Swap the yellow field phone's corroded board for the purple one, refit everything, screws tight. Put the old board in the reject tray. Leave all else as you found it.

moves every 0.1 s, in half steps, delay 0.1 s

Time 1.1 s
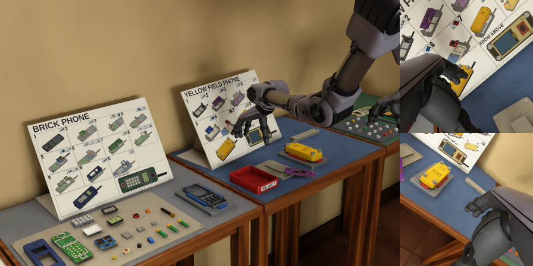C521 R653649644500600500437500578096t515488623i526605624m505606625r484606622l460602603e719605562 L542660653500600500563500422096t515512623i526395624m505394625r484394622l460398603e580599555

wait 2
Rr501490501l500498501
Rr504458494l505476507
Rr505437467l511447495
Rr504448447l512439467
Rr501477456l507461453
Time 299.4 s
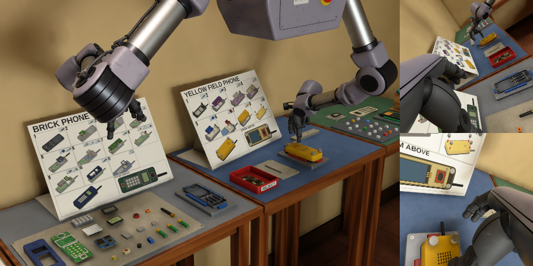C521 R584670683501600500481500598065t515508624i524586625m505590625r489540566l473537559e624589594 L442616575514598511435517426096t515512623i526395624m505394625r484394622l460398603e449564479

R500500500501434502500t500511500i499489500m500489500
R500500500498436501500t500511500i499489500m500489500
R500498500498434501500t500510500i499489500m500489500
R501498502500432500500t500509500i499489500m500489500
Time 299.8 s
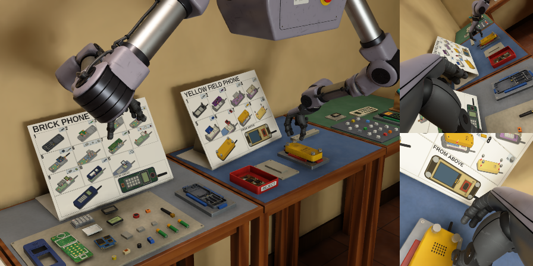C521 R584670683500600500442500581042t515520624i523574625m505578625r489540566l473537559e631585599 L442616575514598511435517426096t515512623i526395624m505394625r484394622l460398603e449564479

R502500499500432500500t500509500i500495500m500489500
R500500500498432501500t500502500i500495500m500493500
R498498501498432501500t500503500i500497500m500495500
R498498501498432501500i500498500m500499500
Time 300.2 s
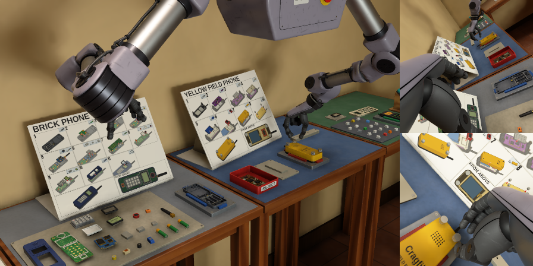C521 R584670683500600501407500537023t515527624i522565625m505566625r489540566l473537559e638579614 L442616575514598511435517426096t515512623i526395624m505394625r484394622l460398603e449564479

R497500499498432501500t501510498i500495499m500496499r500500498l500500499
R500498500498432501500t500501500i500499500m500498500r500499500l500500501
R500498500497432499500t500504499i500497499m500497499l500501500
R500500500497432499500t500497501i500501501m500500501r500500501l500500501
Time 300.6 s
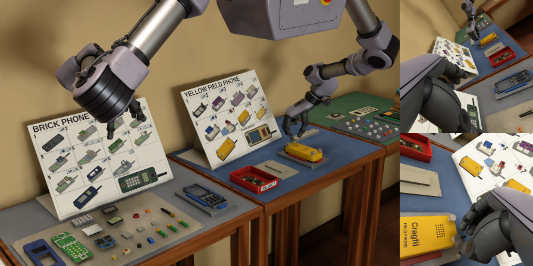C521 R584670683500600501400500494016t515532624i522563625m505563625r489540565l473537559e635579623 L442616575514599511435517426096t515512623i526395624m505394625r484394622l460398603e449564479

R500502500497432499500i500501500
R502500499499432498500
R499500498499432498500
R499500498499432498500
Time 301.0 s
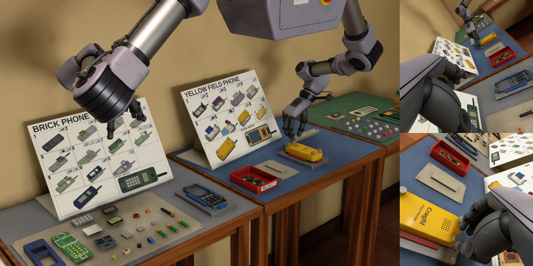C521 R584670683499600501416500446018t515531624i522563625m505564626r489540566l473537560e624582631 L442616575513599511435517426096t515512623i526395624m505394625r484394622l460398603e449564479

R500500500498434496500
R500500500498434496500
R499500498498432496500
R499500498498432496500
